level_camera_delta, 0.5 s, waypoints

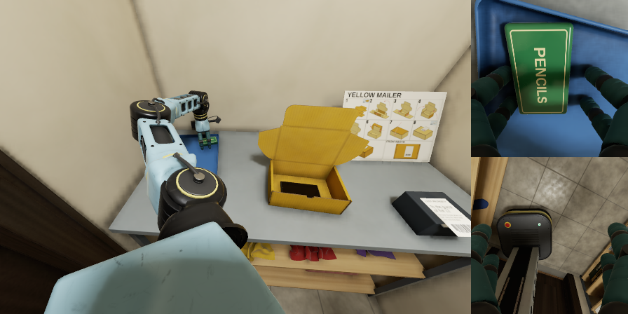R 412 328 -135, 0 100 -1, 37 0 -93, 112, tips 18 -66 131, 19 66 131, -19 66 131, -19 -66 131. L -159 471 665, 0 100 0, 27 0 -96, 70, tips 19 43 131, 19 -43 131, -19 -43 131, -19 43 131. Base. Head 68 41. Camera 1310, 0 65 76, 100 0 0

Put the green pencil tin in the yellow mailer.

R500500500500500500500t500500500i500500500m500499500r500500500 L505501510500500500481t500489501i500509500m500509500r500490500 B500500500
